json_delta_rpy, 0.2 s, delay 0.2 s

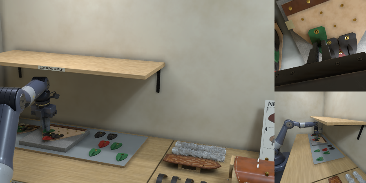R 627 136 63, 15 0 -99, -1 -100 0, 10. Base. Camera -804 -773 684, 92 30 -25, 31 -95 3

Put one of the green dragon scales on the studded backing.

{"arm": {"position": {"x": 0.8, "y": -0.5, "z": 0.3}, "rotation": {"roll": 0.1, "pitch": 0.3, "yaw": 0.0}, "grip": 0.19}}
